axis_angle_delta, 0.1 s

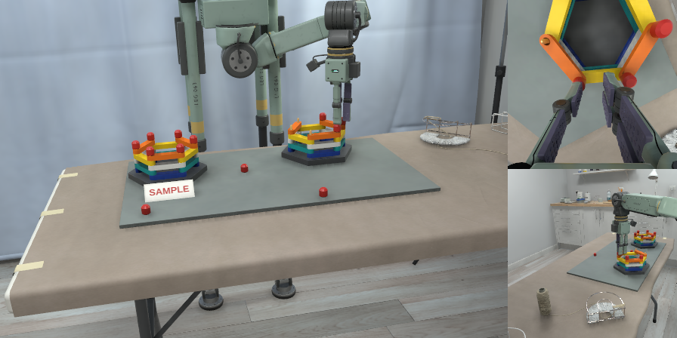R 619 192 124, 1 0 -100, -81 59 -1, 27. Base. Camera 1828 -242 470, -92 16 -36, 18 98 -4

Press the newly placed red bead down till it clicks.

position: 0.0 0.0 -1.1; rotation: -0.06 1.00 -0.02 0.4; gripper: 2.7
base: 0.0 0.0 0.0
